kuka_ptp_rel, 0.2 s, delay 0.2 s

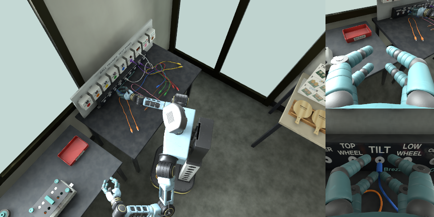R joints -1 17 1 94 -34 -26 142, 600 -396 67, 92 -33 -23, -34 -94 0, 28, tips 19 -23 131, 19 21 131, -19 7 131, -19 -10 132. L joints -19 38 48 119 104 -85 41, 402 359 254, 59 -69 -43, -76 -65 0, 22, tips 19 19 131, 19 -19 131, -19 -19 131, -19 19 131. Torso joints 663. Base. Camera 64 518 1731, 8 -45 -89, -98 -22 3

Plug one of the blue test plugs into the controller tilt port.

R: PTP_REL {A1 0.61, A2 0.31, A3 -0.16, A4 -0.76, A5 0.10, A6 0.15, A7 0.22}
R: GRIP(28.1)
L: GRIP(22.3)
